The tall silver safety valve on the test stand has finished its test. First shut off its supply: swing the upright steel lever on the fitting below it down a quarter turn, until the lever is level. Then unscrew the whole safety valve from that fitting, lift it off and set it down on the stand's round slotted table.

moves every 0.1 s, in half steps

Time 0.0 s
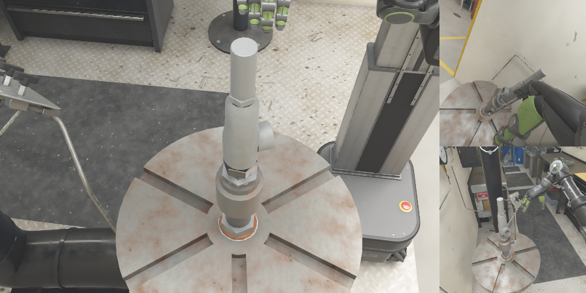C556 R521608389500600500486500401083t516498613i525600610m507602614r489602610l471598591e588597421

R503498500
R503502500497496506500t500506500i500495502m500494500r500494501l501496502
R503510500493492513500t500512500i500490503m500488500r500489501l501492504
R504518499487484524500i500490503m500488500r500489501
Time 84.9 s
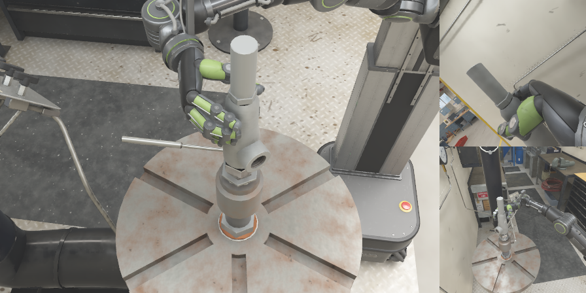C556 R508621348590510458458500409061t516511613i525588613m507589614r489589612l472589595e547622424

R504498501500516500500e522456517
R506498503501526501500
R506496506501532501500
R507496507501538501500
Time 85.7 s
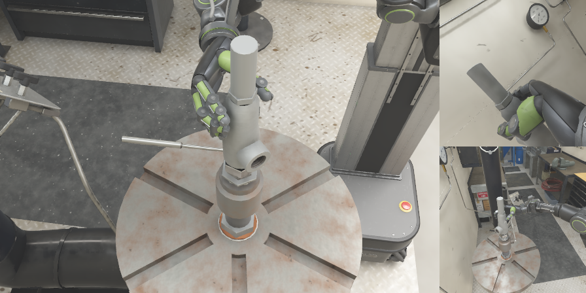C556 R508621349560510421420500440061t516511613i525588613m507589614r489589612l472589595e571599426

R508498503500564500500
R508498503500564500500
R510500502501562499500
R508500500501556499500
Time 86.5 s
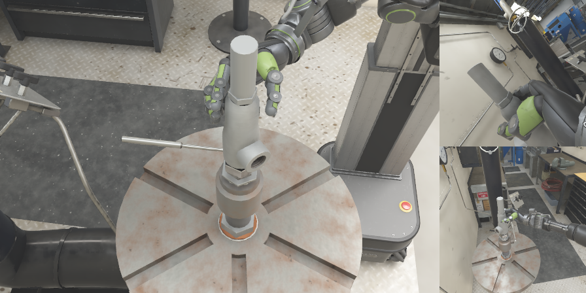C556 R507621349496510401400500504061t516511613i525588613m507589614r489589612l472589595e604597420

hold
hold
Rt500503500i500499500m500499500l500503499
Rt500507500i500495501m500495500r500497500l500501500
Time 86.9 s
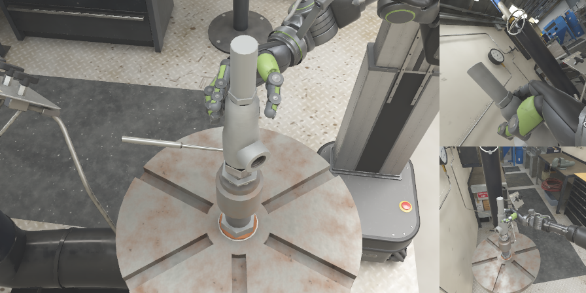C556 R507621349494511401400500506060t516512613i525588613m507589614r489589612l472589595e605598419

Rt500506500i500495501
Rt500505500i500494501m500495500r500496500l500497501
Rt500504500i500499500m500495500r500496500l500496501
Ri500501500m500495500l500497501
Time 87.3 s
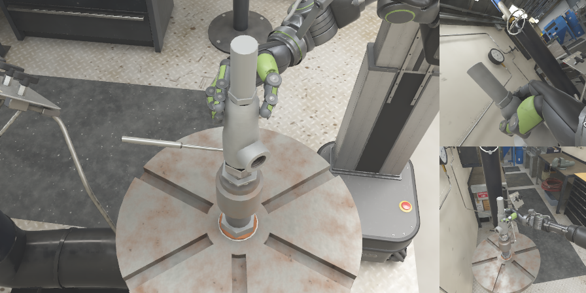C556 R507621348494511401400500506047t516518613i525583614m507582614r489584612l472587596e605598419

Rt500503500m500495500r500496500l500500501
Rt500504500m500499500r500496500l500501500
Rr500496500l500499500
Rt500501500i500499500m500499500r500501500l500494502
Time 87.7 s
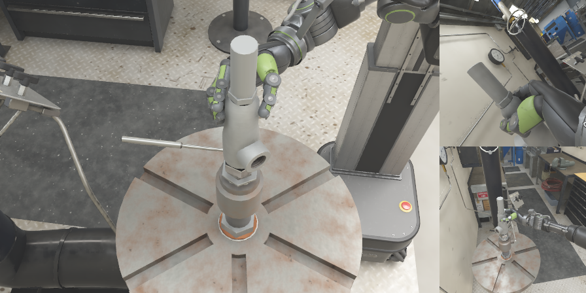C556 R507621348494510401400500506046t516520614i525584613m507581615r489582612l472586596e605598419

R504498501t501508498i500496500m500496499r499500500l500491502
Rt501514497i500493500m500494499r500499500
Rt501516496i500492500l500496501
R503498503500494500500i500495500m499494499r500498500l500504499
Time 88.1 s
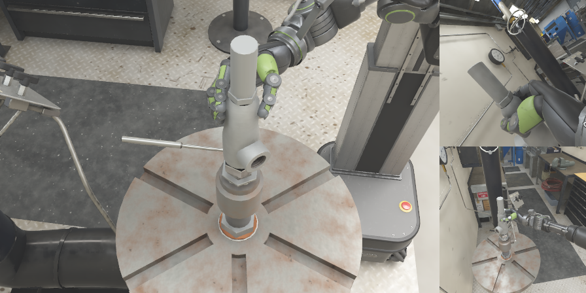C556 R507621348494511401400500506042t516522613i525580613m507581614r489583612l472581598e605598419

R501498501500484500500r500497500l500503499
R499496501500468500500m500493499l500499500
R499496501500456500500m500493499e422484529
R497496500499446499500l500498501e411496515
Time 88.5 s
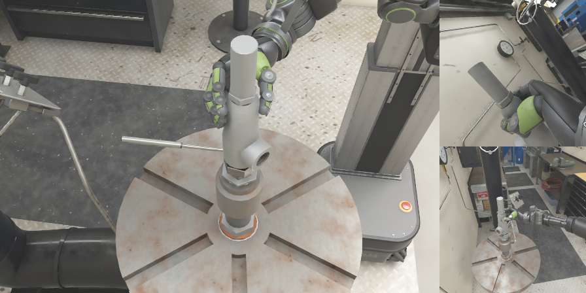C556 R507621348517511402401500483042t516522613i525580613m507580614r489582612l472580598e596595424

R497496500499438499500
R497496500500432500500
R496498499500430500500t502516496l500501500e383534503
R497498497500432500500
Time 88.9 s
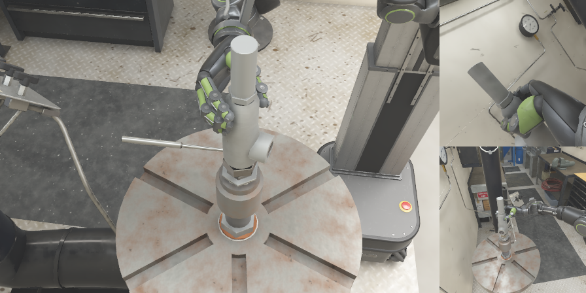C556 R508621348558511419419500442042t516522613i525579613m506580614r489582612l472581598e575598425

R497498497500432500500m500495499
R496498496499438499500t502516497
R496498496499446499500l500499500
R497498497500458500500
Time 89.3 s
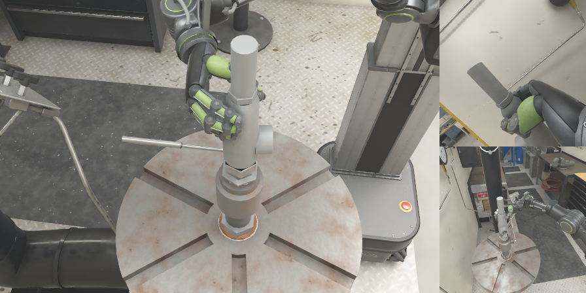C556 R508621349585510448448501415042t516521613i525579613m506580614r489582612l472581598e556611424

R499498499499468501500
R499498499499482501500l500503499
hold
Rl500504499
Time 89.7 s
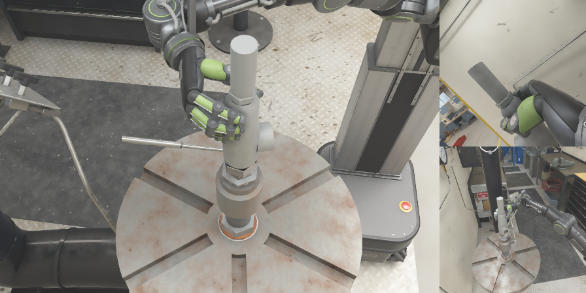C556 R508621349590511458458500409042t516521613i525579613m506580614r489581612l472583597e548622422

Rl499504499
Ri499497500
R501500501500500500500
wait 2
Rl500501499
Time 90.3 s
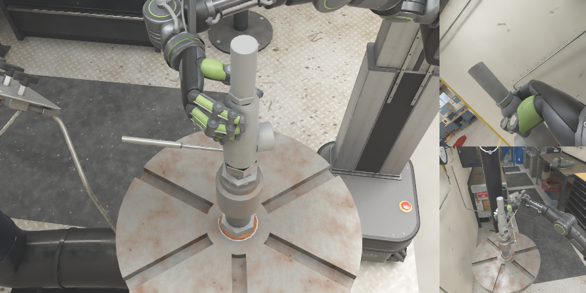C556 R508621349590511458458500409042t516522613i524580613m506580614r489582612l471587596e548622422

R500498500t501512498i500497501m500496500r500498500l500501500
Rt500504499i500499500m500498500r500499500
R499498499t500499500i500501500m500501500r500501500e493504513
R500498500499502499500t500499500r500502500
Rt500499500i500502500m500502500r500503500l500501500
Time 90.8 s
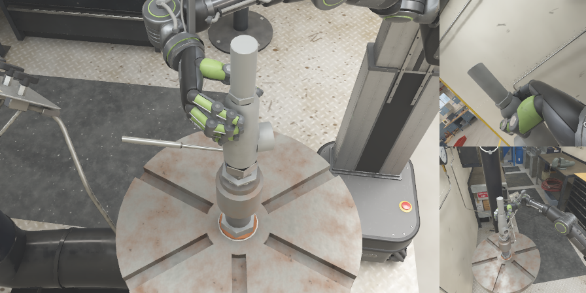C556 R508621349590510458458500409046t516519614i524581614m506581614r489583612l471588596e547622424

Rt500499500i500503500m500503500r500503500l500502499
Rt500494500i500506499m500506500r500506500l500504498
Rt500491500i500507499m500506500l500505498
R503498500m500505500r500503500l500504498
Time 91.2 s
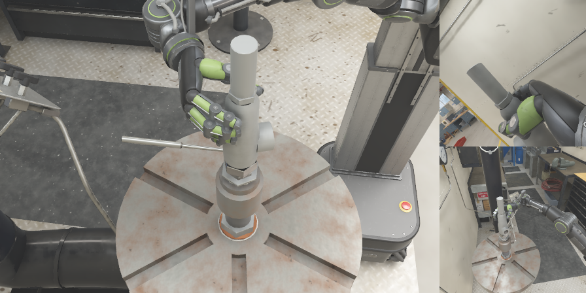C556 R507621349590511458457500410058t516513614i525587613m507587614r489589612l472590594e547621424

Rt500496500l500502499
Ri500499500
R503498500500506500500t500501500i500499500l500498501
R504498501500514500500l500497501
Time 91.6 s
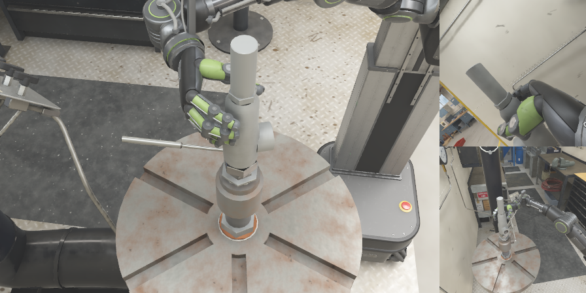C556 R507621348589510455455500411061t516511614i525588613m507589614r489589612l472591594e548621424

R506496503500524500500l500497501
R507496504500530500500
R507498504500536500500l500498501
R507498504500542500500
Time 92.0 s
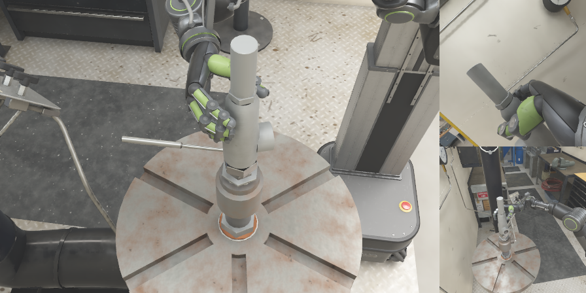C556 R507621348580510440440500420061t516511614i525588613m507589614r489589612l472588595e556608427

R507498504501548501500e586442494
R507498504501556501500l500501500e603450477
R508500503501560501500e611460476
R510500502501564499500e610468487
